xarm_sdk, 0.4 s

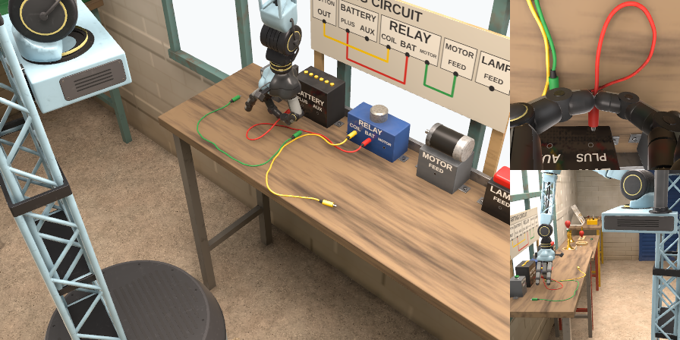R 595 -35 46, 0 8 -100, -27 96 8, 0, tips 0 -13 158, 30 104 172, 0 9 161, -30 104 172. Base. Camera -113 -1284 1114, 33 68 -66, 87 -49 -7
arm.set_servo_cartesian([594.9, -35.4, 45.9, 175.3, 1.2, -164.7])
arm.set_gripper_position(0)
arm.move_thumb(0.0, -12.6, 158.0)
arm.move_index(30.3, 103.8, 171.6)
arm.move_middle(0.0, 8.6, 160.6)
arm.move_ring(-30.3, 103.8, 171.7)
base.move(0.0, 0.0, 0.0)

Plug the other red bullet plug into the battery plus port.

arm.set_servo_cartesian([618.5, -27.9, 36.6, 175.2, 1.2, -161.3])
arm.set_gripper_position(1)
arm.move_thumb(0.0, -0.6, 150.0)
arm.move_index(30.3, 100.6, 173.7)
arm.move_middle(0.0, -11.4, 146.6)
arm.move_ring(-30.3, 100.6, 173.9)
